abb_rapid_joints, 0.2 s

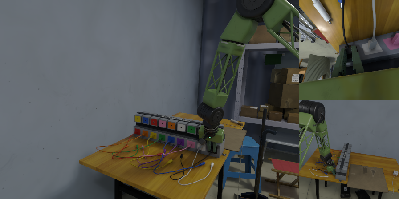R joints 11 41 125 -71 24 147, 691 -219 38, 1 -40 -92, 100 0 1, 16. Torso joints 574. Base. Camera 457 750 472, 53 -83 -18, -84 -54 1
MoveAbsJ [11.1,40.9,125.4,-70.7,24.5,146.6], vmax, fine, tool0;
g_MoveTo 15.5;
Set_torso [574.1];
Set_base [0.0,0.0,0.0];

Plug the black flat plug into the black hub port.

MoveAbsJ [10.7,41.1,125.2,-70.7,25.6,146.9], vmax, fine, tool0;
g_MoveTo 25.7;
Set_base [0.0,-0.4,-0.1];
